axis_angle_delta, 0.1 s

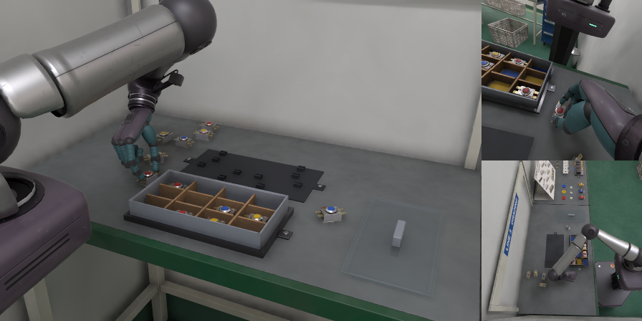R 468 21 29, -7 -34 -94, -98 20 0, 17, tips 15 25 124, 15 69 125, 6 43 74, -10 40 66, -21 39 59. Camera -325 -510 501, 84 33 -43, 37 -93 0

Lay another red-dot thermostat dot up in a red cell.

position: 0.0 0.0 -0.1; gripper: 0.7; thumb: 0.0 0.6 -0.1; index: 0.1 -0.7 -0.1; middle: 0.0 0.0 -0.3; ring: 0.0 0.0 -0.3; little: 0.0 0.0 -0.3
